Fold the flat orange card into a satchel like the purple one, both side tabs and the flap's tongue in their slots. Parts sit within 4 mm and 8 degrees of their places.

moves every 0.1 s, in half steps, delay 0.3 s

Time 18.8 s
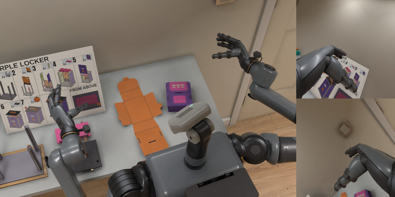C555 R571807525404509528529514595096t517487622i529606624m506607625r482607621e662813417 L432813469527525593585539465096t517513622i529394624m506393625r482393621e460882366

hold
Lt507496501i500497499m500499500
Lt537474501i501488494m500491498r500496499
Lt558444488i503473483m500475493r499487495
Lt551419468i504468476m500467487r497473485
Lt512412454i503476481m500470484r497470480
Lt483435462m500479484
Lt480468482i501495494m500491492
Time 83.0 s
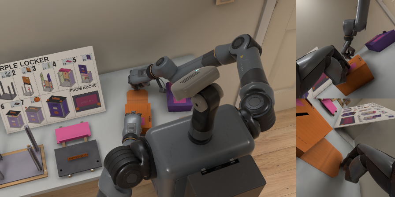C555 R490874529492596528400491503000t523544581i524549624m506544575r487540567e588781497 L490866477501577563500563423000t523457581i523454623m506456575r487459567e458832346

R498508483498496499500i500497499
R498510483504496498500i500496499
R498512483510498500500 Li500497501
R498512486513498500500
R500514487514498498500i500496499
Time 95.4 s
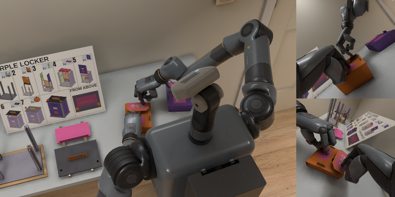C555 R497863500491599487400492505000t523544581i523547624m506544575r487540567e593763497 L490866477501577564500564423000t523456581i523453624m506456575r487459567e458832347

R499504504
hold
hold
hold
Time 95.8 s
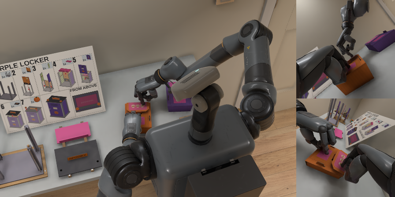C555 R497863501491599487400492505000t523544581i523547624m506544575r487540567e593763497 L490867477501577564500564423000t523456581i523453624m506456575r487459567e458832347

Li499507497
R499504502
R499506502
R500508500 Li499506498
R498508499
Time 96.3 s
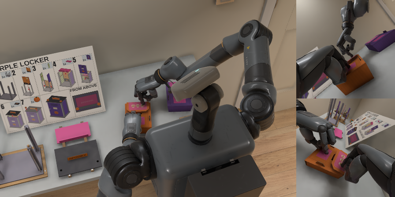C555 R497863501491599487400492505000t523544581i523547624m506544575r487540567e593763497 L490867477501577564500564423000t523456581i523453624m506456575r487459567e458832347

R498510499
R500510497 Li499507497
R501512496
R501514496
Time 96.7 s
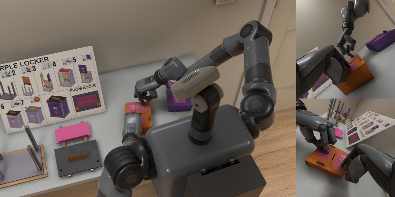C555 R497864500491599487400492505000t523544581i523546623m506544575r487540567e593764497 L490867477501577564500564423000t523456581i523453624m506456575r487459567e458832347

R502516494
hold
Ri500502501
hold
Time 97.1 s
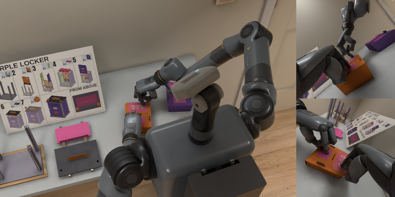C555 R497864500491599487401491505000t523544581i523545623m506544575r487540567e594765497 L490867477501577564500564423000t523456581i523453624m506456575r487459567e458832347

hold
R502504494499502502500i500503501 L499500502497504500500
R505488494501506506500i500504501 L496482502494508501500
R514460496505514509500 L486450499493512502500i499507497
R526432493507520513500i500501500 L476424491492516501500i500501500
R547424486510522516500 L465418482489518501500i500497501
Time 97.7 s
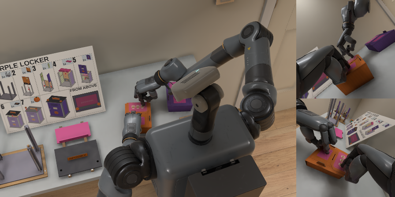C555 R497864500490599487401491506000t523544581i523547624m506544575r487540567e595765497 L490866477501578563499563422000t523456581i523453624m506456575r487459567e458832347

R561430482510522516500 L455424479487518503500
R561444482510520516500 L457438483487518503500i500499500
R548462485510518513500 L468456489490516502500i500499501
R528480491507512508500 L481476495494510501500
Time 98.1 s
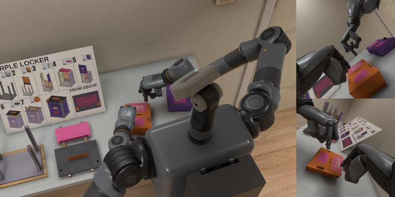C555 R504851497478598496404480520000t523544581i524548624m506544575r487540567e620769489 L483851475508582556488557418000t523457581i523454624m506456575r487459567e431813351

R508494496 L493494499
Re499496502
Li500501500
hold
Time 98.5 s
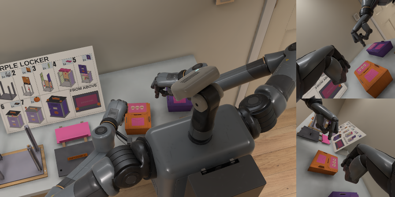C555 R513843495471596504409471529000t523544581i524548624m506544575r487540567e632773481 L478843472513586550480551417000t523456581i523453624m506456575r487459567e423799353

Li500501500
hold
hold
R500500497
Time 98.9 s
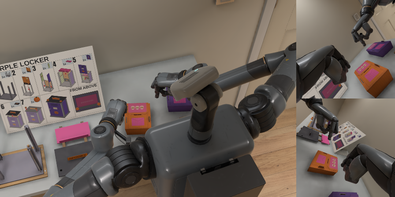C555 R512844495471596504409471529000t523544581i524548624m506544575r487540567e632772482 L477843473513586550480552417000t523456581i524452624m506456575r487459567e423800353

L500500497
R500500497
hold
hold
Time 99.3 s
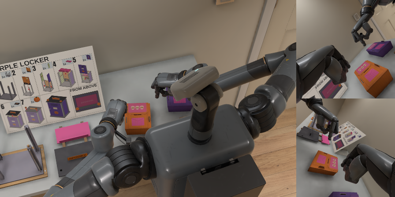C555 R512844495471596504409471529000t523544581i524548624m506544575r487540567e632772482 L477843473512586550480552417000t523456581i524452624m506456575r487459567e423800353

R500500500
hold
hold
hold
